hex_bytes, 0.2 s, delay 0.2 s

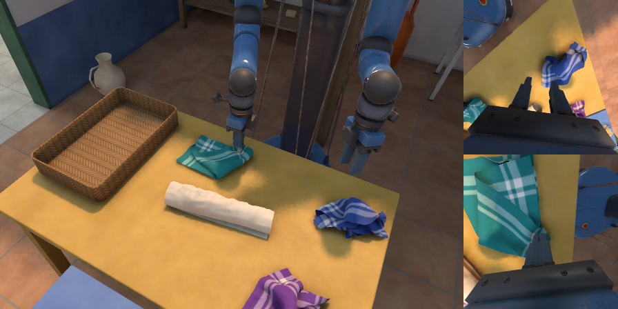R 36 772 790, -2 100 -3, 41 3 91, 2. L 321 668 605, -9 98 -15, 29 -12 -95, 37. Base. Camera 810, 1 72 69, 100 -2 0

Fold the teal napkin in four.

8CE7EB7AB8027F3701F458008008008008008009B3800800800
